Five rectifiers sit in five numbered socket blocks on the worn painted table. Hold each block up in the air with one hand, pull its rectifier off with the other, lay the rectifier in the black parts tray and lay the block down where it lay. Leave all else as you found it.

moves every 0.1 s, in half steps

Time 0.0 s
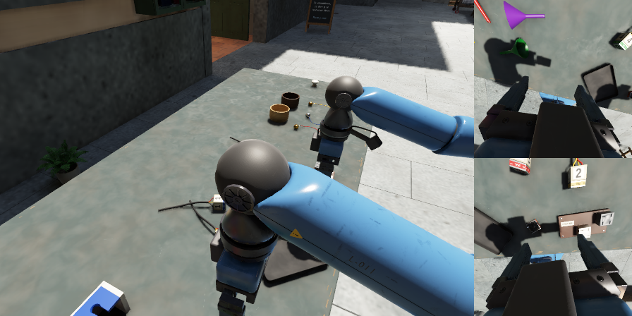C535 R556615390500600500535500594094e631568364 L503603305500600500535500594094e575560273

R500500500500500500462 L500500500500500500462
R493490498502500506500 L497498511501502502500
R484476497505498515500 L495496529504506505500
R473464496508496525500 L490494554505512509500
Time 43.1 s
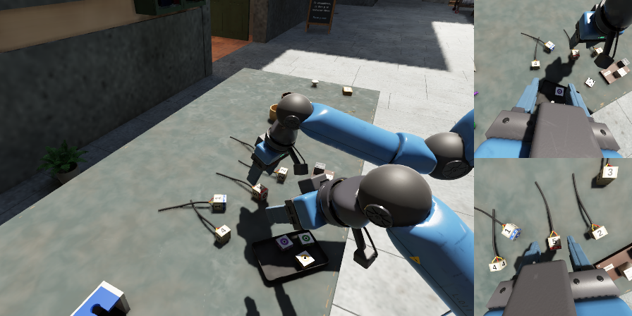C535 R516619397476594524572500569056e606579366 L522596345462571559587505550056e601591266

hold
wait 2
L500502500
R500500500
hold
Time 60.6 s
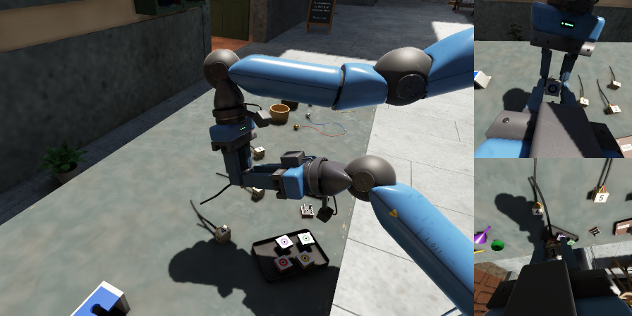C535 R503598368517595473558512580030e572540370 L507593366423539550558512580029e600590275

hold
hold
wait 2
L509496503495494504500
L514492506493490504500
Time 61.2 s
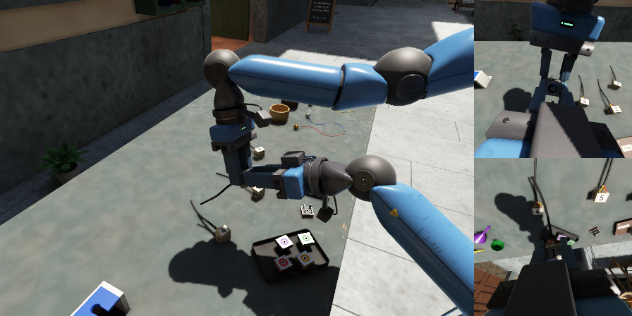C535 R503598368518595473558512581030e572541370 L508593366422539548557513581028e600589275

L507490496501504497500
L497490484510518491500
L504492492503504497500
R497502503502500499500 L513494506492486509500
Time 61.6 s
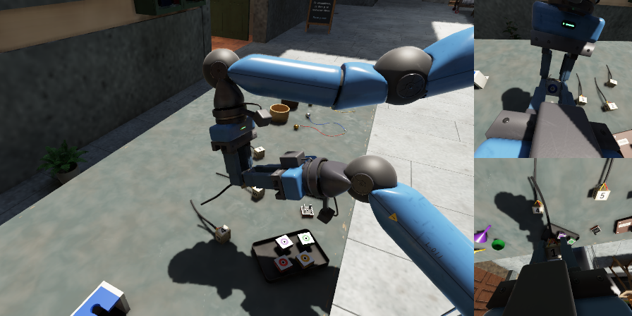C535 R503598367518594473558512580030e571540370 L508592365425541551560511579028e600590274

R498502507501500502500 L506494500499496503500
R497502505499498504500 L499492490508514493500
R497502503503502501500 L505492496502504499500
R499502504506504498500 L514494506492486509500
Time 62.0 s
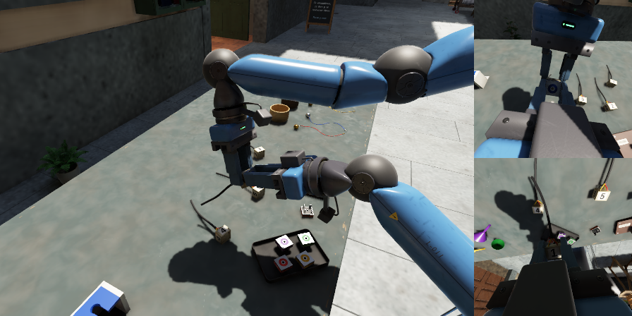C535 R503598368519594472559512580030e571539370 L508592365424541551560511579028e600590275

R497502503501500502500 L508492498499496503500
R494500502498496507500 L498492488508514493500
R495500504501500504500 L505492496504504499500
R499502504506506498500 L514496506492486507500
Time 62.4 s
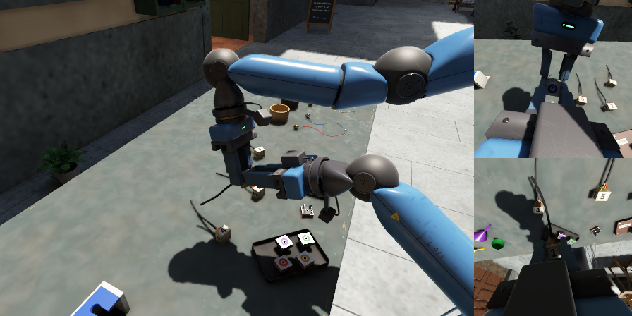C535 R503598367518594472558512580030e571540370 L508592365424540551560511579028e600590274

R497502505503502501500 L508494499498496501500
R494502502498494507500 L498492488508514491500
R496502501501500504500 L504492494502504499500
R499502504506506498500 L514494506492486509500
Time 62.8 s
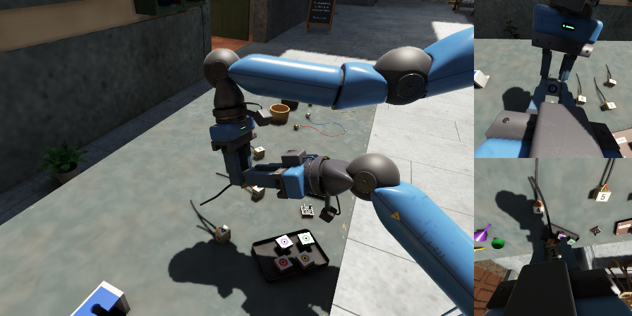C535 R503598367518594472558512580030e571540370 L508591365425541551560511579028e600590274

R499502504502500499500 L508494499499496503500
R494500502496494506500 L498490486510514491500
R496502501497498505500 L504486486506510494500
R497502505504502501500 L517484493497494503500
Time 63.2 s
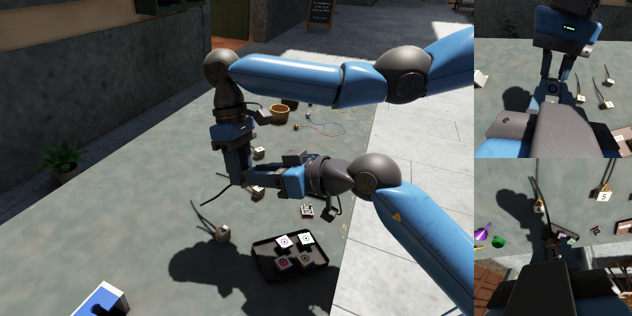C535 R503598367518594471557514581030e571540370 L509590364427542554562509578028e600590274

L516486497496490506500
L507496502
hold
hold
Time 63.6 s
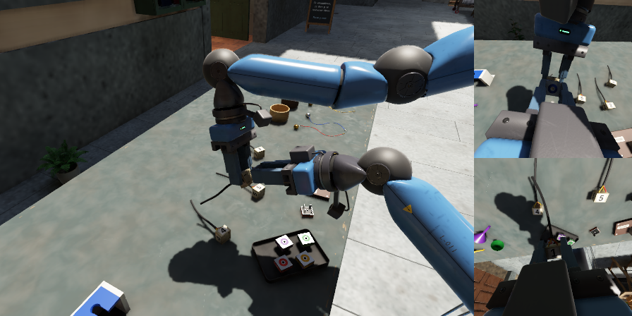C535 R503598368518595473558512581030e571540370 L511589364423541549558512581028e601590274

L508496491497502497500
L518494484494506494500
L517512475487510485500
R502498499 L515534468481512479500
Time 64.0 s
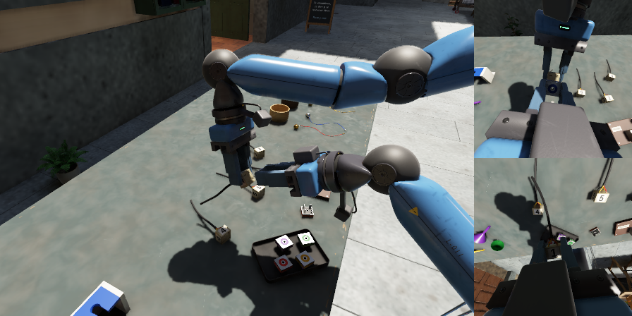C535 R503598368518595473558512581030e571540370 L513590360428548550562512577028e602590272

L510546465480514477500
R499502503 L506550467479516475500
R491508511504496507500 L505554469477516476500
R480516521509488514500 L506554473477514476500
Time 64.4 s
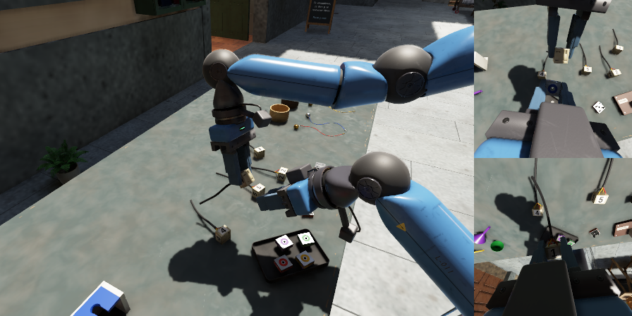C535 R502599369516595474557512581030e571540370 L515601353444568548573512567028e600590271

R474524530511482522500 L507554475479514475500
R469526533512480525500 L508554479479516475500
R471530533512480525500 L507556483477516476500
R470532531512480525500 L506556486477514476500
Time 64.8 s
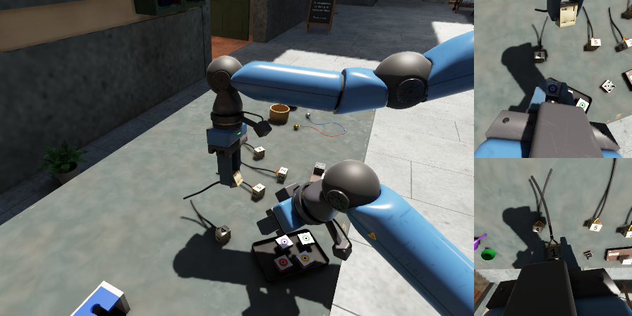C535 R496605376503599484542513590030e573543371 L517613348464584541582508556028e595589274

R472536530512482525500 L506558487477514476500
R471536528514480525500 L507556489480514477500
R474538525514480525500 L506546492484512482500
R478540522512480525500 L504538494487508487500
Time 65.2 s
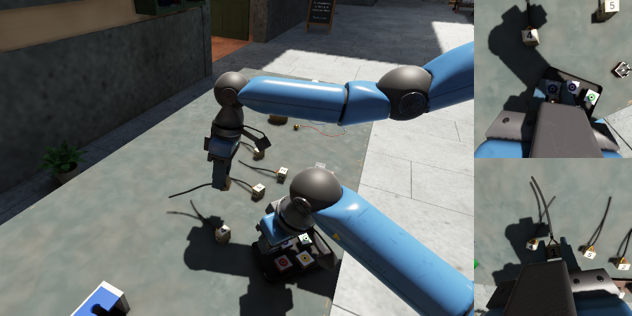C535 R490613382486599494525510596030e576549371 L518626346482594530588502547028e588586278

R483544518512480525500 L504530499494504494500
R484544516513480527500 L502522499499500498510
R487544511512480525500 L502512499500500500508
R489544506512482524500
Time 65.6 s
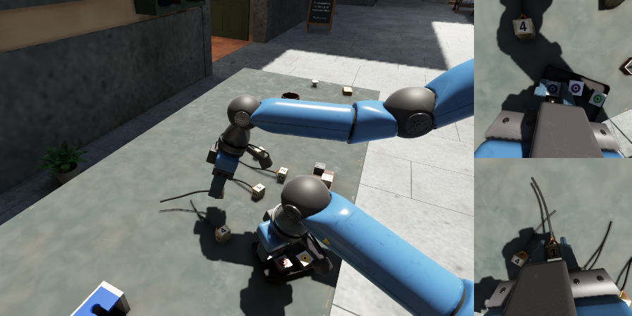C535 R486623386468595499508504600030e583558370 L518631346486595528589500545028e587586279

R494540502508488518500
R498536501505494509500
R500528500501498504500
R500520500501498502516
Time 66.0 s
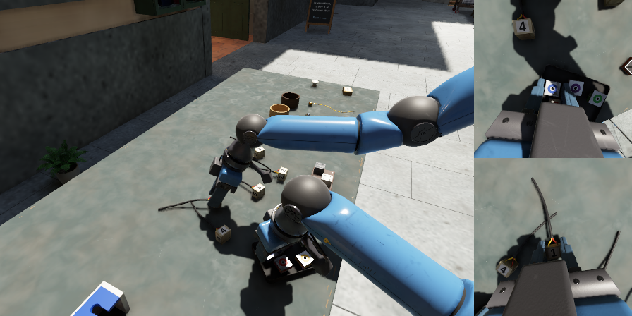C535 R485631386459591501502500600030e586562370 L518631346486595528589500545036e587586279

R502512499500500500500
hold
hold
hold
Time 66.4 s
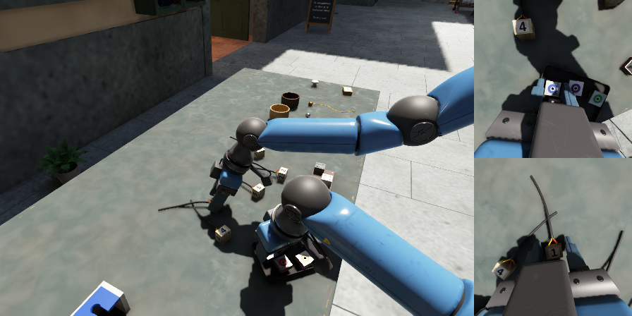C535 R485633386459591501502500600046e585561370 L518631346486595528589500545036e587586279

hold
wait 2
R504482501 L501480497
R506460500500500500510 L503458495500500500520
R511434501 L504434492
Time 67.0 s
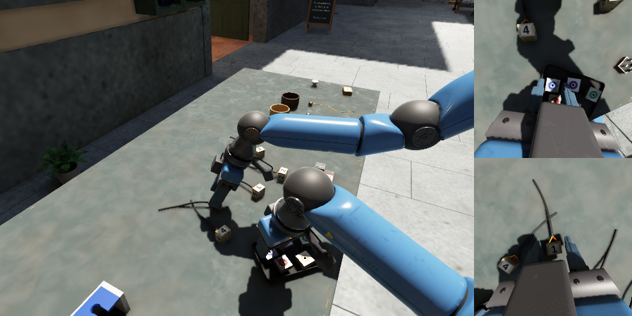C535 R486627386459591501502500600046e587564370 L519625345486595528589500545036e587586279

R515414499 L506416492
R515410499 L506410492
R513418500 L505416490
R509436501 L502436493
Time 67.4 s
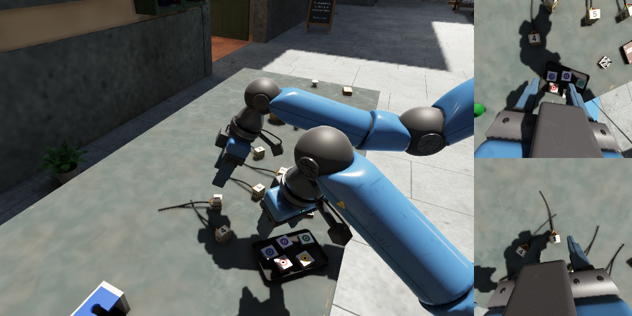C535 R489608386459591501502500600056e590567369 L520606343485595528589500545056e585584280

R506458500 L501460496
R502480499 L501480497
hold
hold
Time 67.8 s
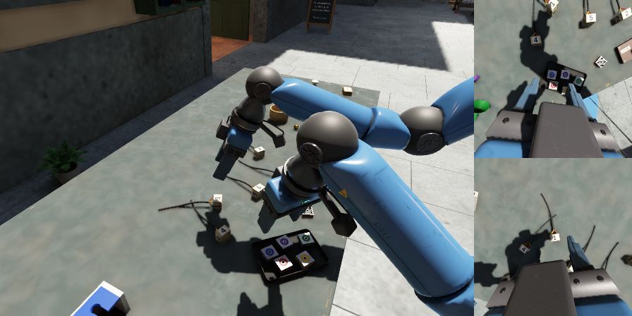C535 R489605386459591501502500600056e590567370 L520602343486595528589500545056e583583282

hold
hold
R502498499
hold
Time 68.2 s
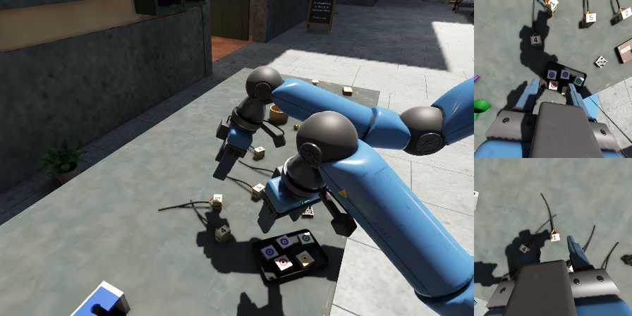C535 R490604386459591501502500600056e590567369 L520602343486595528589500545056e583583282

hold
hold
hold
hold
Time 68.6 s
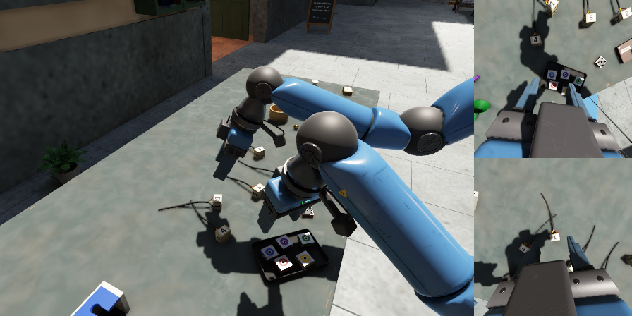C535 R490604386459591501502500600056e590567369 L520602343486595528589500545056e583583282

done
